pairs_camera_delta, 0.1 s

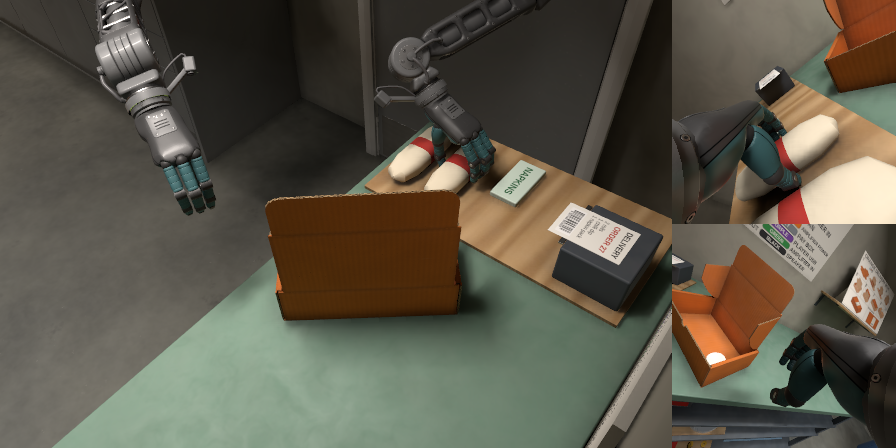R -205 -45 875, 20 81 55, 43 43 -79, 40, tips 15 19 124, 21 74 125, 4 74 125, -12 74 121. L 233 -104 1089, 23 75 62, -65 -35 67, 62, tips 15 -7 125, 21 -85 126, 4 -83 126, -13 -85 122. Base. Camera 1608, -8 -67 -74

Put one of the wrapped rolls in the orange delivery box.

R: position x=+0 y=+0 z=+0 grip=+1 thumb thumb_x=+0 thumb_y=+0 thumb_z=+0 index index_x=+1 index_y=+0 index_z=+1 middle middle_x=+0 middle_y=+0 middle_z=+0 ring ring_x=+0 ring_y=+1 ring_z=+0 | L: position x=+0 y=+0 z=+0 grip=-15 thumb thumb_x=+0 thumb_y=-9 thumb_z=+0 index index_x=+0 index_y=+10 index_z=+0 middle middle_x=+0 middle_y=+5 middle_z=+0 ring ring_x=+0 ring_y=+5 ring_z=+0 | base forward=+0 left=+0 turn_left=+0.0
